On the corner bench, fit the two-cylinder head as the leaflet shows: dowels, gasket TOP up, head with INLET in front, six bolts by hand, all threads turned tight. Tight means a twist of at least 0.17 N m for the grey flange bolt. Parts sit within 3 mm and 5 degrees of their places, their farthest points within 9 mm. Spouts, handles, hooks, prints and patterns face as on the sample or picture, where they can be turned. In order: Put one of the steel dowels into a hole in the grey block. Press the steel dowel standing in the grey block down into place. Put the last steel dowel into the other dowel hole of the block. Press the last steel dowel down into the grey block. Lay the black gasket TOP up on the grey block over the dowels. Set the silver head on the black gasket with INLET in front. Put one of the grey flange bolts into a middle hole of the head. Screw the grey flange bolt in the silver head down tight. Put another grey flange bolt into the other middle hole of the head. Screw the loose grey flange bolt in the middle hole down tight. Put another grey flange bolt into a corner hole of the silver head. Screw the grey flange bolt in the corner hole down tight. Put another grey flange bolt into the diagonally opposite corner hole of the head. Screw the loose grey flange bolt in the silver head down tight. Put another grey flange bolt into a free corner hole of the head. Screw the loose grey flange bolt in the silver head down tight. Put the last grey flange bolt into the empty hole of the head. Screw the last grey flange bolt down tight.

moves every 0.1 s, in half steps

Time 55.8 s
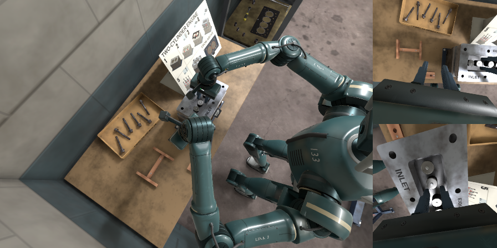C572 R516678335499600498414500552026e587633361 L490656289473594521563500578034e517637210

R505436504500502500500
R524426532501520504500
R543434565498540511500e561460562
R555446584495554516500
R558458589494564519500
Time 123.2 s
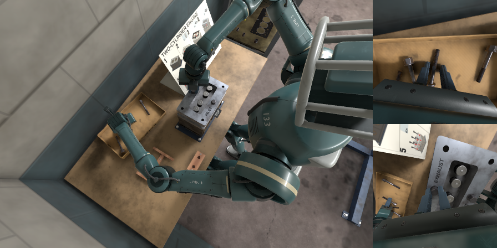C572 R505672341500600500598500483017e561596387 L419722318483596524582500557026e478659250

R500500500500566500500
R500500500500524500500
hold
hold
R499500498500484500510 L500500500500500500474
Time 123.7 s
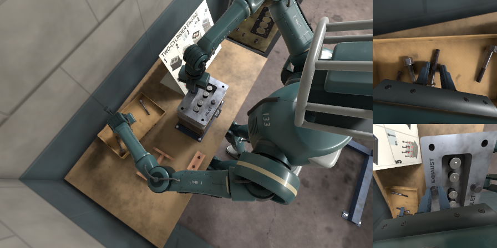C572 R505672341500600500594500465018e562593385 L419722318483596524582500557026e478660250

R500500500500462500508
R500500500500428500500
R500500500500398500500
R500502500500386500500
R500500500501384502500 L500496500
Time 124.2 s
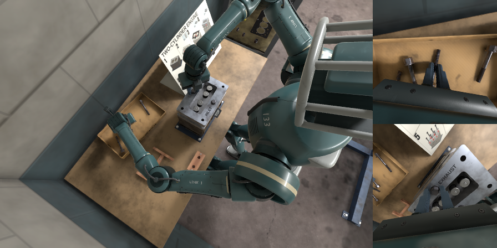C572 R505672341500600500589500546025e560600389 L419722318483596524582500557008e478660250

R500500500501384502500 L500470500
R500500500500384500500e496522511 L500438500
R501500502500384500500 L505420496
R500500500500382500500 L511418494
R500500500500382500500 L519418496
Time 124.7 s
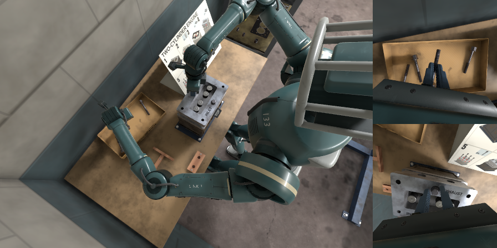C572 R505672341500600500497500600025e559607393 L421704317483596524582500557008e476653246

R500500500500382500500 L526422495
R500500500500384500500 L528432494
R500500500500384500500e496516505 L524444495
R500500500500382500500 L513468498
R500500500500382500500
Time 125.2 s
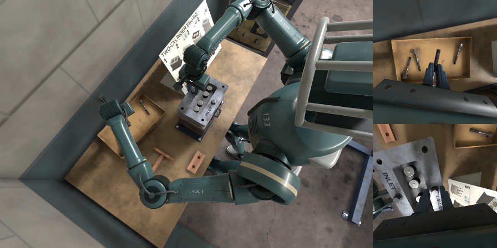C572 R505672341500600500409500541025e557613395 L426690316483596524582500557008e476647240

R500500500500384500500 L500500500
R500500500500384500500 L500500500
R500500500500382500500e496514501
R500500500500382500500
R500500500500384500500
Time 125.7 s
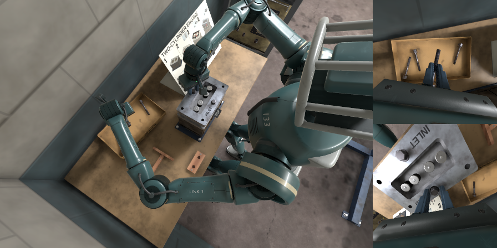C572 R505672341500600501423500436025e556618396 L426690316483596524582500557008e476647240

R500502500500384500500
R500500500500382500500e498510501
R502500499500382500500
R500500500500382500500
R500500500500390500500
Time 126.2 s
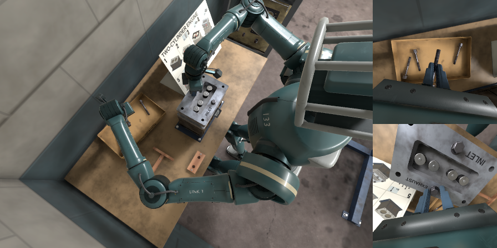C572 R505672341500600500523500403025e556622397 L426690316483596524582500557008e476647240

R500500500500432500500
hold
hold
hold
R500500500501516502474
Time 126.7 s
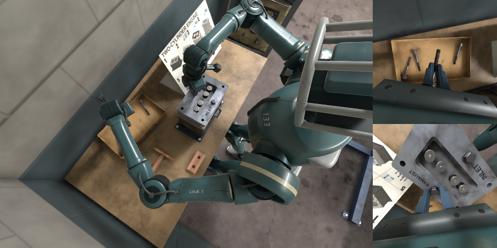C572 R505672341500600500540500408025e555624397 L426690316483596524582500557008e476647241

R500500500500536500500
R500500500500566500500
R502500499500594500500e504480499
R502500499500606500500
R502500499500608500500
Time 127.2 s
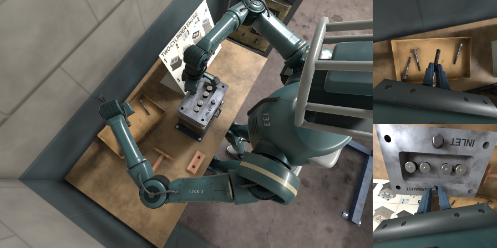C572 R505672341500600501465501406018e556620396 L426690316483596524582500557008e476647241

R500500497500608500500
R500500497500608500500
R500500497500606500500
R500500497500608500500
R500500497498608501500e505478496
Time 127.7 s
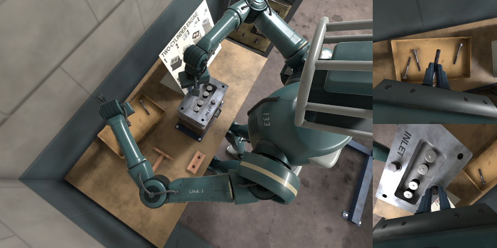C572 R505672341500600501402500482018e557617396 L426690316483596524582500557008e476647241

R500500497498608501500
R500500497500608500500
R500500497500608500500
R499500498500608500500
R499500498500608500500
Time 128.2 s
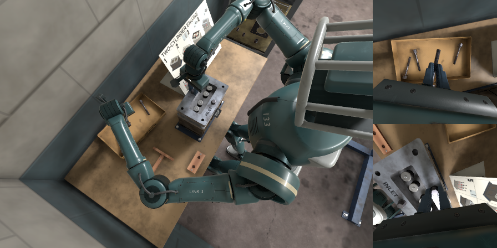C572 R506672341500600501434500575018e558612395 L426690316483596524582500557008e476647241

R499500498501608502500
R499500498501606502500e504476492
R499500498501608502500
R499500498501608502500
R499500498501608502500
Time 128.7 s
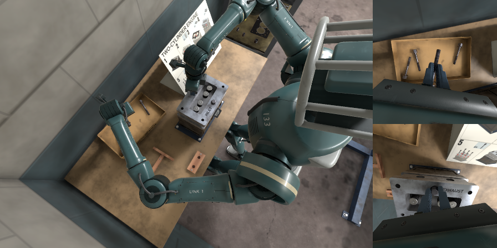C572 R506672341500600500531500595018e559607393 L426690316483596524582500557008e476647240

R499500498500608500500e505472486
R499500498500608500500
R499500498500604500500
R499500498500580500500
R499500498500556500500
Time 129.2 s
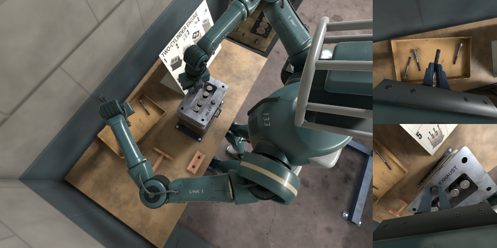C572 R505672341500600500593500536018e560600390 L426690316483596524582500557008e476647241

R500500500500546500500
R500500500500544500500
R500500500500544500500
R500500500500484500500
hold
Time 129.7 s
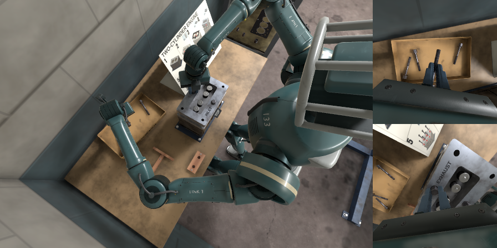C572 R505672341500600500597500523017e560599389 L426690316483596524582500557008e476647240

R500500500500486500500
hold
hold
R500500500500516500500
R500500500500532500500
R500500500500536500500
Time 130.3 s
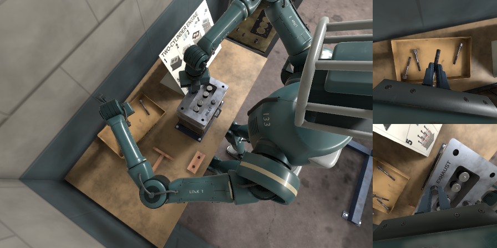C572 R505672341500600500599500513017e560598389 L426690316483596524582500557008e476647240

R500500500500534500500
R501500502500522500500
hold
hold
R500500500500516500500
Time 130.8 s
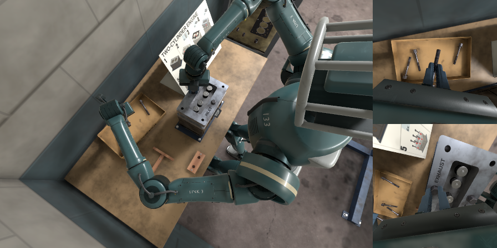C572 R505672341500600500600500496016e561597388 L426690316483596524582500557008e476647240

R500500500500532500500
R500500500500536500500
R500500500500534500500
R501500502500524500500
hold
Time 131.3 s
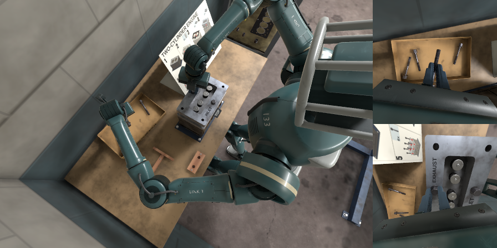C572 R505672341499600500596501471016e561595387 L426690316483596524582500557008e476647240

hold
R500500500500504500514 L510486500500496497500
R500496500 L522472499502490493500
R502474499498496501500 L536462498504482489500
R502450499497482502500 L550460498504474485500
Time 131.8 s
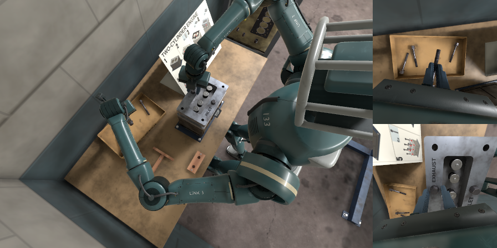C572 R505670341499600500596501471030e562595387 L431685316486596525577495563008e476645239

R505446496494454509500 L562460499506468481500
R507456492492426516500 L564462500506464478500
R508466491493416520500 L564464500504462475500
R508470491494416522500 L564464500503458473500
R508472491498416524500e527514533 L566466498501456472500
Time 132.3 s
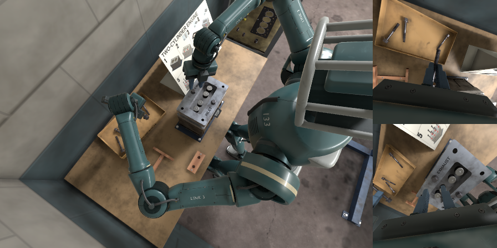C572 R507658339488599489593515534030e569597396 L448674316497596527547478585008e476643235

R508472491500414527500 L569466499502454469500
R508472491501416529500 L569466499502452469500
R508476491504418529500 L567466500499452468500
R508476491507418532500 L567468500496452468500
R508476491509418536500 L569468499495452469500
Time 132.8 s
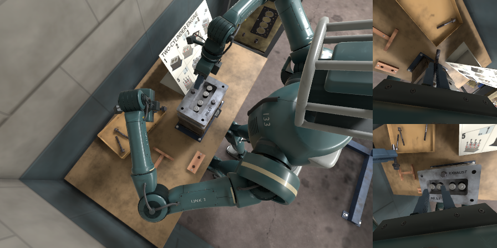C572 R510651337474594477533531589030e575603404 L467665317511595530497470595008e476641233

R508476491511420539500 L569470499492454469500
R509476488514422539500e521520522 L569470499492456469500
R510474490515424541500e521518519 L570470500493458470500
R510472490518424544500e521522519 L570472500491460472500
R512472489519426546500e521522519 L568474502491464474500
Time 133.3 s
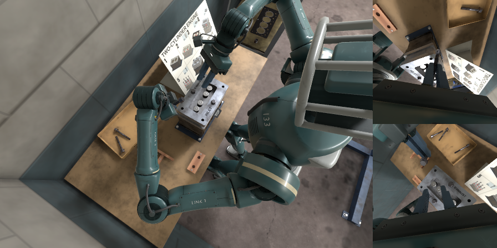C572 R512643334461585464453515587030e581609410 L487657317525592531452484586008e476639233

R512472486522430546500 L566476501491468477500
R514470482523434548500 L560480500491474482500
R512474479523440545500 L551486502494480485500
R498496477515460531500 L541494505494486489500
R487516475507478517500 L531502505497492492500
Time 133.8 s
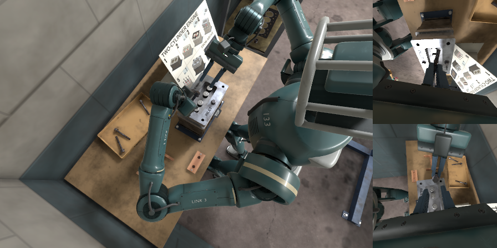C572 R515637329452575455416473547030e583614413 L502652318532589532432499573008e476637234

R489516486503490508500 L517504503499496496500
R496506495501498502500
hold
hold
hold
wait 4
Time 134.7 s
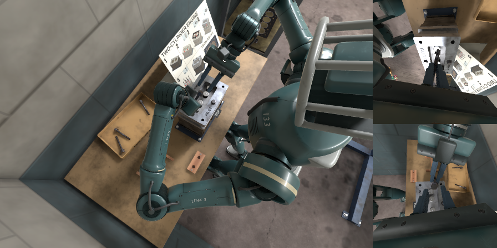C572 R513639327451574454415470543030e581615413 L504653318533589532430500572008e476637234

R498500501
hold
hold
hold
R495508494513482510500
R489518486524468519500
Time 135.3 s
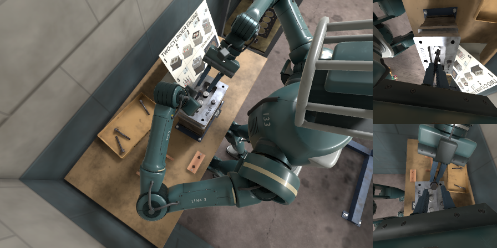C572 R513640326451574454413466536030e580615412 L504653318533589532430500572008e476637234

R487522485519476516500
R488520487508490507500
R492512493
R498502497500500500500
hold
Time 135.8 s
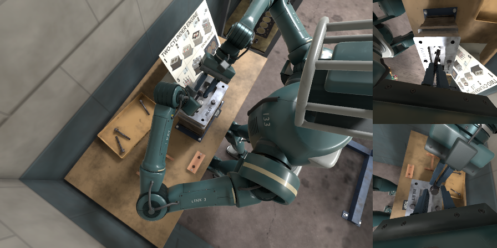C572 R510644324451575456413457523030e576616411 L504653318533589532430500572008e476637234

hold
R501500502500500500470
hold
hold
hold
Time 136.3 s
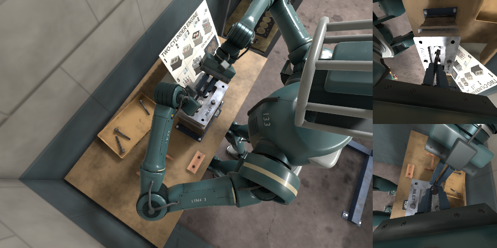C572 R510644324451575456413457523016e577616411 L504653318533589532430500572008e476637234

hold
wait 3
L500498500500500500518
hold
L500500500
hold
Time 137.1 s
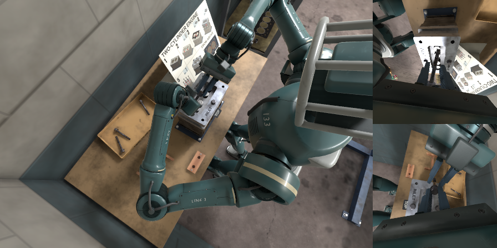C572 R510644324451575456413457523016e577616411 L504653318533589532430500572026e476637234

hold
hold
L494484495
L484456485
L463456487504506505500
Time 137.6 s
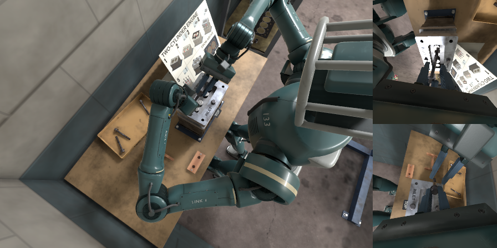C572 R510644324451575456413457523016e577616411 L501647316533589532431499572026e476635234

L438488501507518512500
R503494510508490501500 L423528517509532523500
R510484527524474505500 L418558531513546530500
R516482543538458507500 L420574537515556537500
R515486551548444507500 L423582540514562542500
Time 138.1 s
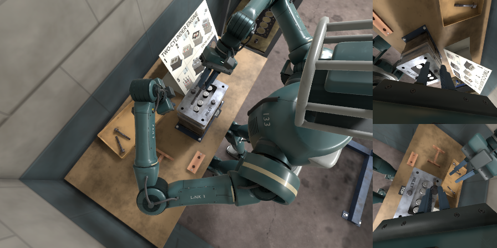C572 R513641331458582462413452492016e578615411 L480659322522593530468477592026e475639238

R512492553550432508500e498488494 L423584540513568545500
R509496553551428505500e494486492 L423584537510572547500
R508498551548426502500e487490490 L423586537507574547500
R507500550544422500500e482496489 L424586539504576546500
R507502550539422496500e483498490 L427586539500572544500
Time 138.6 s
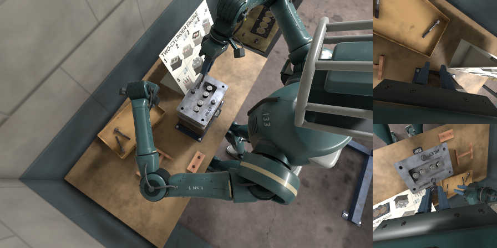C572 R515640345478595479447471421016e576613409 L459682332502596527544475586026e475647246

R507502550537422493500e482496489 L429586538496568542500
R506504552533420491500e484496489 L431588538496562538500
R505508554528422487500e493488490 L435584536497554532500
R504514549523434488500e498488494 L447576529496540525500
R503522538517448490500e496500498 L465564521496526518500
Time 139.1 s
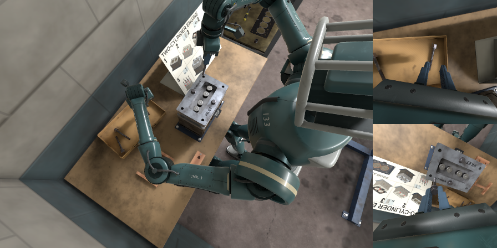C572 R517642358496600496505496400016e573611407 L443703340488596525583496556026e477653257

R502522523510466493500 L481544511497514510500
L494520505
R501502502502498499500 L498504501501502502500
hold
hold
hold
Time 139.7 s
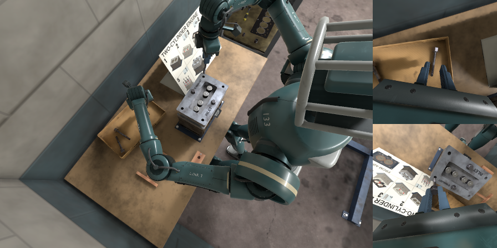C572 R517645361500600501520500402016e572612407 L441709341485596524587501550026e478655259

hold
hold
R502508499
R502518499
R502522499
R500522500
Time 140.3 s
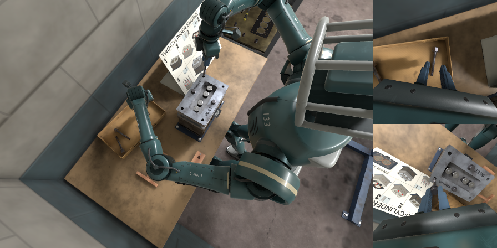C572 R517649361500600501520501402016e572614408 L441709341485596524587501550026e478655259

R500522500
R500522500498498501500
R500530500498492501500
R501540502500484500500
R503544500502482499500
